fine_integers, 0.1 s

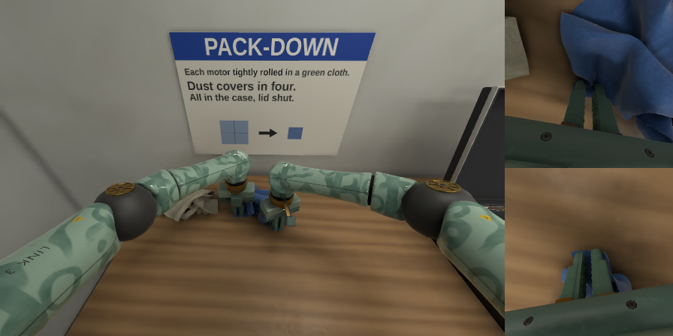R 555 -80 14, 1 0 -100, -38 93 0, 8. L 611 51 14, 0 0 -100, 2 -100 0, 10. Base. Head 0 37. Camera 172 0 539, 80 0 -60, 0 -100 0
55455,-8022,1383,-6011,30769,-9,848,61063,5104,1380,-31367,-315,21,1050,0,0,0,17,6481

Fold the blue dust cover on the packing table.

55399,-7879,1126,-6039,30795,9,659,61013,4901,1118,-31367,-315,33,803,0,10,0,16,6483
